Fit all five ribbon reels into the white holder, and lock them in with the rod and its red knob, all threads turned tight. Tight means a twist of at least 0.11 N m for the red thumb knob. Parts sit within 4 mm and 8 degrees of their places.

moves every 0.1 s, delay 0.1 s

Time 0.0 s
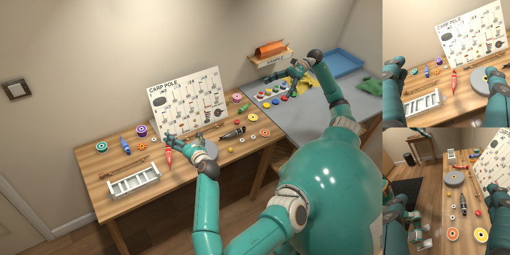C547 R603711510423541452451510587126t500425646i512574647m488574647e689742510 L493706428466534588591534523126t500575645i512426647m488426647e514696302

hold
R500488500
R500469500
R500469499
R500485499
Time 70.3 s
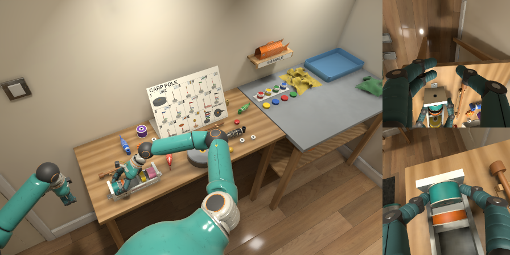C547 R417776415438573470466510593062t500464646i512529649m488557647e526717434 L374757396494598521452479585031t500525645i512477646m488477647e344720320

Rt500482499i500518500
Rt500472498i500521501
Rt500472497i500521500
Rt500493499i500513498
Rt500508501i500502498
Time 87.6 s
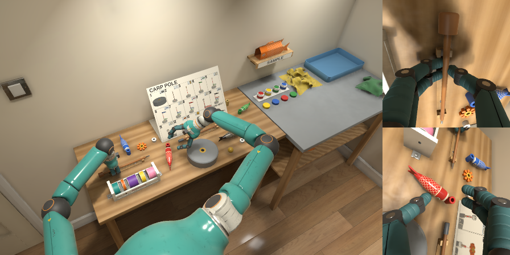C547 R482761470430571494441447561050t500466645i512533647m488533647e572707418 L408780444494598521452479585004t500509644i512489646m488488647e382729363

R532498533516494499500e502498499 L488483493
R534499534518493499500e503498497 L479487488
R536498533519493499500e503499498 L472493484
R539498531518495499500 L468496482
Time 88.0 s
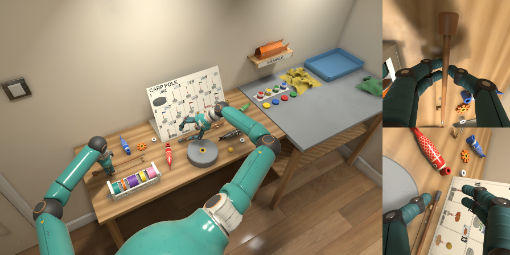C547 R496761485431572506436435540050t500466645i512533647m488533647e573707417 L401774440494598521452479585004t500509644i512489646m488489646e377726361

R543498528518497498500 L467499481
R546496523518499496500 L466499481
R547496518518500494500 L466500481
R546495514517502492500 L466500481
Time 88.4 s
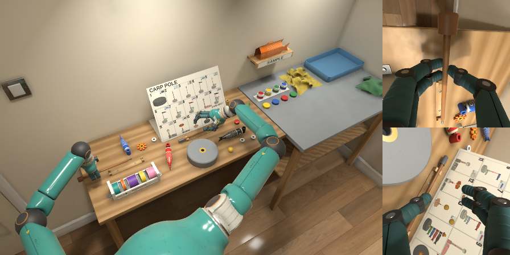C547 R516760496434571522431430519050t500466645i512533647m488533647e577706414 L386773432494598521452479585003t500509644i512489646m488489646e366727351

R544494511516503491500 L466501480499499500500
R542494509516503490500 L467501479e480496476
R540494509515503489500 L469502478
R540493511513503487500 L470501476
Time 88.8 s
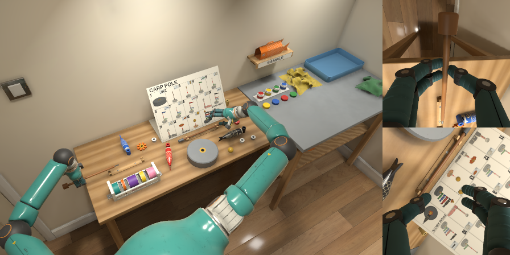C547 R535758502445572542422437506050t500466645i512533647m488533647e583698407 L372774423494598520452479585003t500509644i512489646m488489646e357726341

R538493512512503486500 L473502473
R536493514510503485500 L478502470
R534495516508502483500 L483502467
R531500519508500483500 L492502464
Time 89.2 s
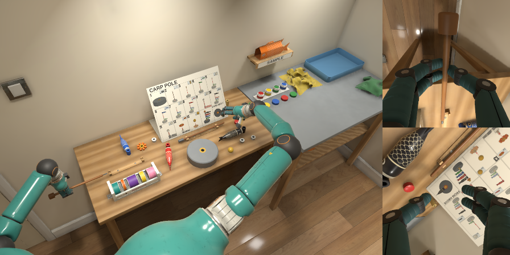C547 R552755508462574556411455499050t500466645i512533647m488533647e584692403 L361774411494598521452479585003t500509644i512489646m488489646e349726328

R530509522508499484500 L500502463
R524521522508497488500 L508502467
R516531521509496492500 L512502473
R510535516507497495500e495527511 L513502478
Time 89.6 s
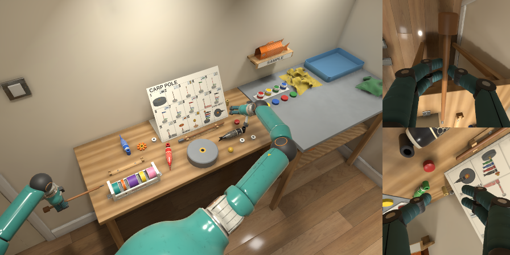C547 R563760517475573564404474492050t500466645i512533647m488533647e583698406 L362775396494598521452479585003t500509644i512489646m488489646e344725314

R505532511505498498500e494523509 L512501482
R501524507e495518507 L510500487
R500519504e496514504 L507501491
R500510502e498507501 L503500496
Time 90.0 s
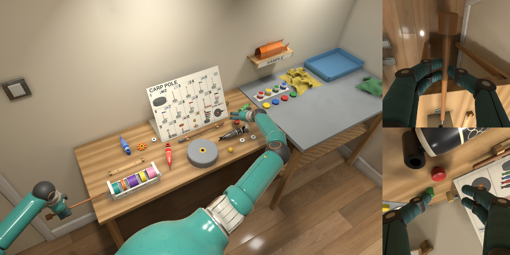C547 R565773522475569568403478487050t500466645i512533647m488533647e581709410 L367776389494598520452479585003t500509644i512489646m488489646e342724308

R500504500500500499500e500503500 Lt500476486
L500500500500500499500
hold
L500500500
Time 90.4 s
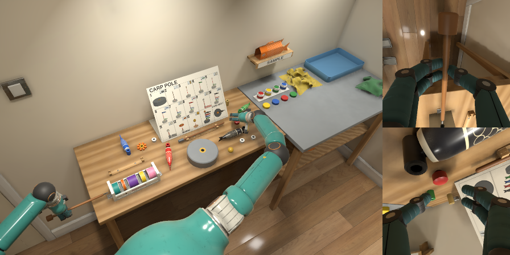C547 R565774522476569568403479487050t500466645i512533647m488533647e580711411 L367776388495598520452480585003t500509644i512489646m488489646e342724307

hold
L500501501501501498500
L500502502502502496500
L502502502
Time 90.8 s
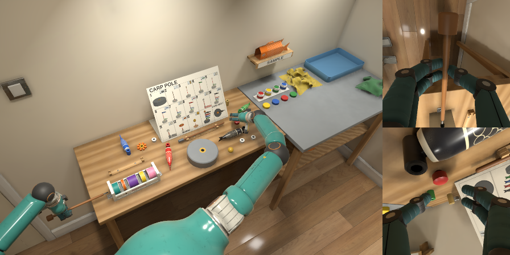C547 R565774522476569568403479487050t500466645i512533647m488533647e581711411 L367776388497598521452480585003t500509644i512489646m488489646e342724307

L504501503
hold
hold
hold
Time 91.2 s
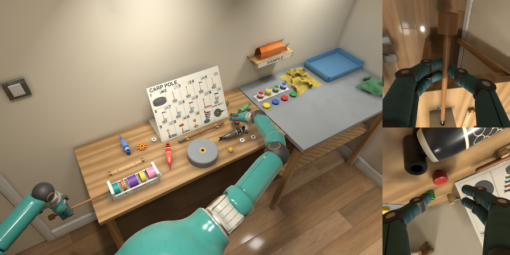C547 R565774522476569568403479487050t500466645i512533647m488533647e581711411 L368776389498598522452480586003t500509644i512489646m488489646e342725307

hold
L499501501
L501501501m500523488
L503501502
L504500502
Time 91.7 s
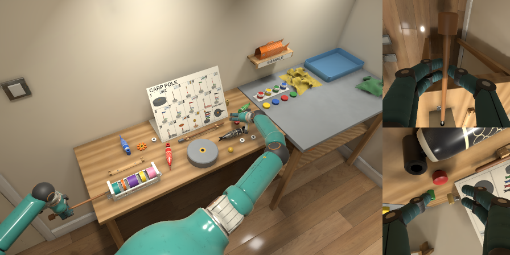C547 R565774522476569568403479487050t500466645i512533647m488533647e581711411 L369777390498598522452480586003t500509644i512489646m488489646e342725307

L505500503
L505500503
L504499502
L502499501
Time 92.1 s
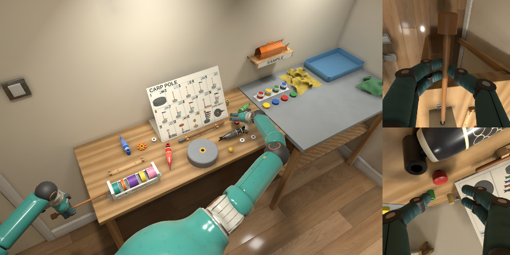C547 R565774522476569568403479487050t500466645i512533647m488533647e581711411 L370777391498598522452480586003t500509644i512489646m488489646e343726309

hold
hold
L503501502
L507501503
L508501504
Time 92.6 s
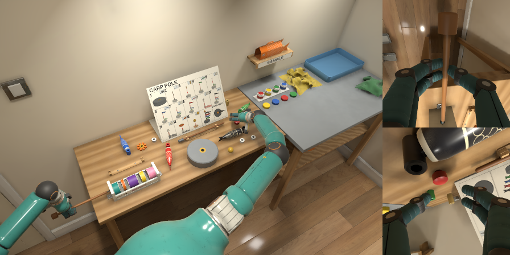C547 R565774522476569568403479487050t500466645i512533647m488533647e581711411 L371777391498598522452480586003t500509644i512489646m488489646e343726310

L509500505
L509500505
L510500505
L513500507
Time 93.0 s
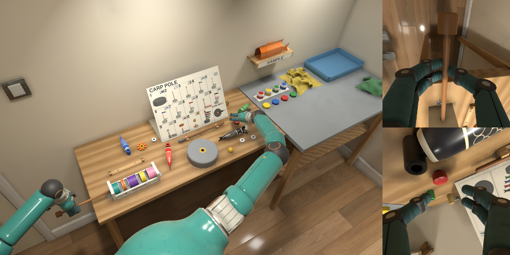C547 R565774522476569568403479487050t500466645i512533647m488533647e581711411 L375777393498598522452480585003t500509644i512489646m488489646e344727313

L516499509
L518499510
L518499510
L518499510501500500500
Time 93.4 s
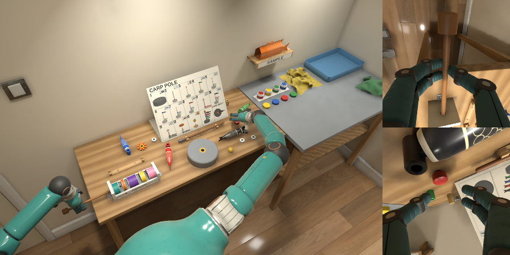C547 R565774522476569568403479487050t500466645i512533647m488533647e581711411 L382777397498598522452480586003t500509644i512489646m488489646e346729319

L518500510
L518500510
L517499511
L518499510
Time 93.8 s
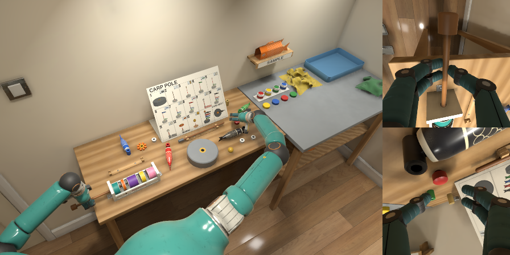C547 R565774522476569568403479487050t500466645i512533647m488533647e581711411 L389777401498597523452479585003t500509644i512489646m488489646e349731327

L518499510
L518499510
L517499510
L515499509
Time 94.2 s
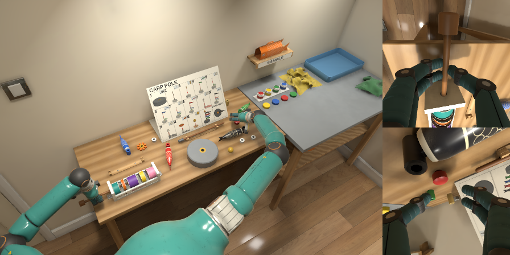C547 R565774522476569568403479487050t500466645i512533647m488533647e581711411 L397776406498597522452479585003t500509644i512489646m488489646e354732334

L512500507
L507500504t500477487i500520490
hold
hold
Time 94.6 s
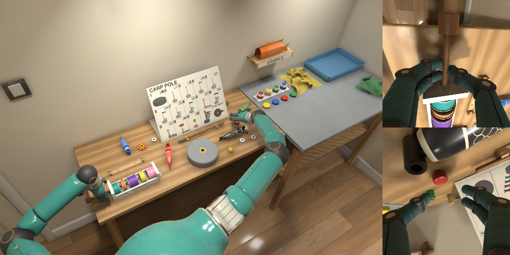C547 R565774522476569568403479487050t500466645i512533647m488533647e581711411 L403776409498597522452479586003t500509644i512489646m488489646e357733338

Lt500482491i500515493m500518492
L499500500t500494497i500505498m500506498
L498500500t500501500i500499500m500499500
L497500499t500502500i500498500m500498500
L497500498t500503500i500497500m500497500
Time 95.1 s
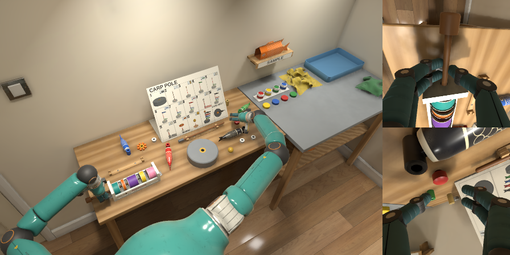C547 R565774522476569568403479487050t500466645i512533647m488533647e581711411 L402776409498597523452479586006t500511645i512488646m488487647e357733338

L496500498t500504500i500496500m500497500
L494500497t500513500i500488500m500489499
L491500495500500499500t500514501i500488501m500488500
L487500493499504496500m500491500
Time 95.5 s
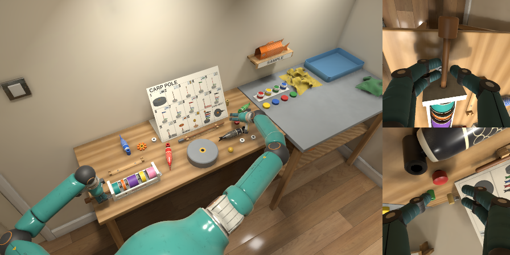C547 R565774522476569568403479487050t500466645i512533647m488533647e581711411 L400776408498597523452479585018t500517645i512482646m488482647e355733337

L484500492499509493500
L482500492499511491500t500502500
L482501492499511491500
L482501492499511491500t500501500
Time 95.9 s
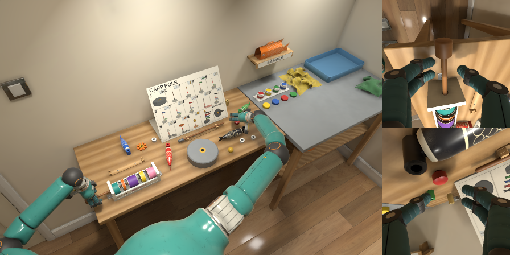C547 R565774522476569568403479487050t500466645i512533647m488533647e581711411 L394776404509597521460484590037t500527646i512474647m488474647e351732329

L482501492499511491500
L482500492499511491500
L484500493499511491500
L490500496499507495500
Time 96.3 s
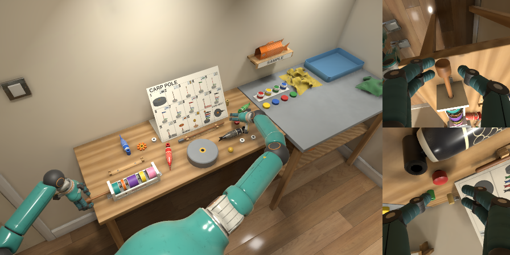C547 R565774522476569568403479487050t500466645i512533647m488533647e581711411 L387776401526595517474490596037t500528646i512474647m488473647e347732321

hold
L500500500500500500500
hold
Lt500496500i500505500m500504500
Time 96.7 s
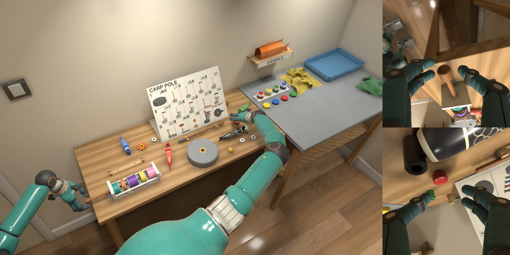C547 R565774522476569568403479487050t500466645i512533647m488533647e581711411 L384776400532594515479492597037t500528646i512474647m488473647e347732319

L500501500t500495500m500505500
L500502500499500499500t500495500i500506500m500505500
Lt500495500i500506500m500505500
L501501500t500495500i500506500m500505500
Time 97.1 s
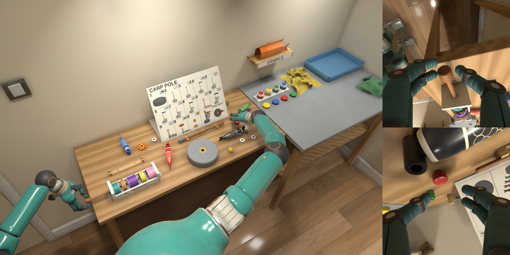C547 R565774522476569568403479487050t500466645i512533647m488533647e581711411 L384777400532594514479493598027t500523646i512479647m488478647e347732319

L502500501t500495500i500506500m500505500
Lt500495500i500506500m500505500
L501500501t500499500i500506500m500501500
L503500502i500506500
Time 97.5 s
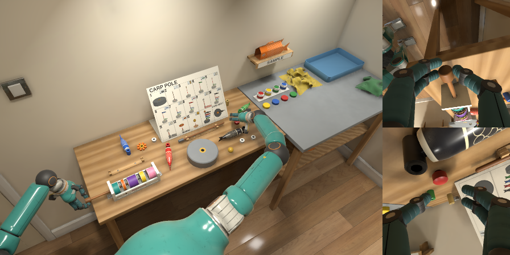C547 R565774522476569568403479487050t500466645i512533647m488533647e581711411 L385777400532594514479493598017t500518646i512486647m488482647e347732320

L509499505i500506499
L515499508i500506499
L518500510i500505500
L519500510t500489496i500506497m500509497
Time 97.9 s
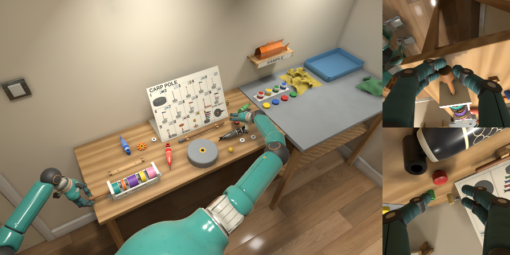C547 R565774522476569568403479487050t500466645i512533647m488533647e581711411 L389777402532594514479493598015t500519646i512493646m488481647e348733323

L519499510t500479490i500512493m500517493
L518499510t500472485i500517489m500524489
L515499509t500476487i500513493m500526489e506498513
L514498508i500505498m500529487
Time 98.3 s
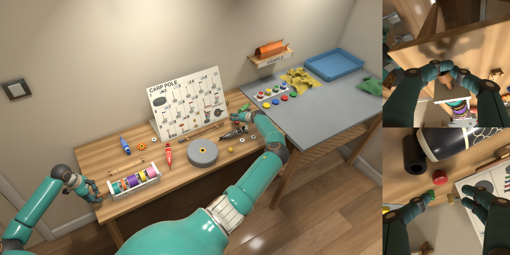C547 R565774522476569568403479487050t500466645i512533647m488533647e581711411 L397777407532594514479493598003t500512643i512505640m488480647e352734329

L513498507t500480490i500506498
L513498506i500506497
L511498505
L508498504
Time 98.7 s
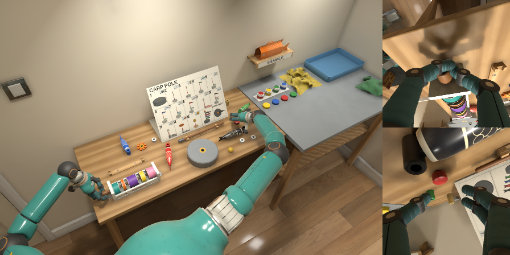C547 R565774522476569568403479487050t500466645i512533647m488533647e580711411 L402777410532594514479493598003t500513644i512506640m488480647e354734333

L506498503
L506498502
L504498502
hold
